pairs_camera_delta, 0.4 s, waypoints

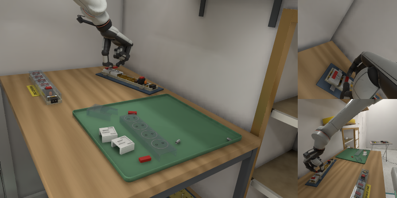R -154 -143 1141, -6 95 30, 66 -19 73, 10, tips 24 44 154, 25 87 157, 9 64 89, -14 61 79, -31 59 72. Camera 365, 8 -92 -38

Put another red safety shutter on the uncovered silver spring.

position x=-1 y=+3 z=+1 rotation rx=-1.1 ry=+0.4 rz=+2.9 grip=-10 thumb thumb_x=+1 thumb_y=+5 thumb_z=-2 index index_x=+1 index_y=-6 index_z=-2 middle middle_x=+0 middle_y=-1 middle_z=+0 ring ring_x=+0 ring_y=+0 ring_z=+0 little little_x=+1 little_y=+0 little_z=+0
